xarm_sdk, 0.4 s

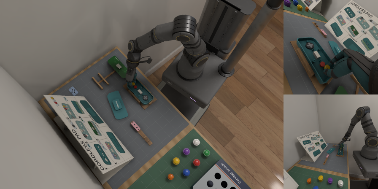R 308 -193 35, -3 17 -99, 99 15 0, 5, tips 14 27 104, 13 51 105, 6 37 53. Base. Camera 749 165 1275, -31 -21 -93, -61 79 3
arm.set_servo_cartesian([308.2, -193.1, 35.5, 179.9, -9.9, 98.9])
arm.set_gripper_position(53)
arm.move_thumb(14.1, 26.6, 104.4)
arm.move_index(12.9, 51.1, 105.4)
arm.move_middle(5.7, 37.4, 52.8)
base.move(0.0, 0.0, 0.0)

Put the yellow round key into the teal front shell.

arm.set_servo_cartesian([308.5, -194.3, 30.0, 179.9, -9.9, 98.9])
arm.set_gripper_position(0)
arm.move_thumb(15.2, 38.4, 100.6)
arm.move_index(15.4, 38.8, 101.4)
arm.move_middle(5.7, 37.4, 52.7)
base.move(0.1, -0.2, 0.0)
